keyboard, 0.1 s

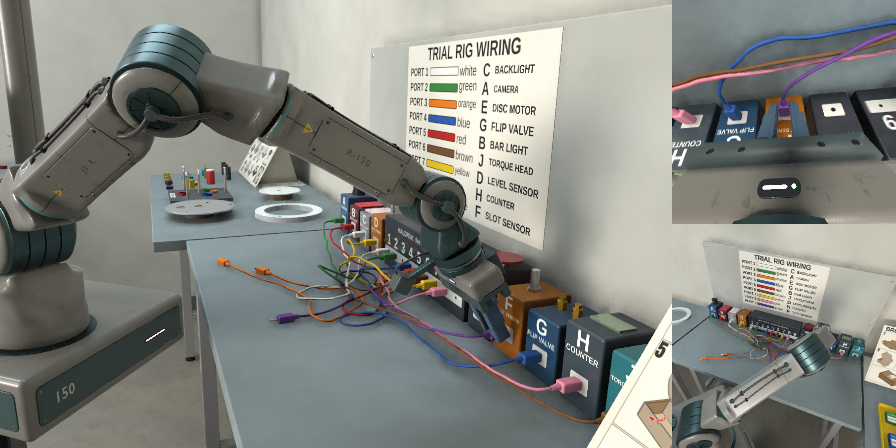R 228 342 768, 47 87 16, -31 -1 95, 17. Base. Camera 1237, 0 24 97, 100 0 0

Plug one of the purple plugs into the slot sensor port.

> s1 e1 z10
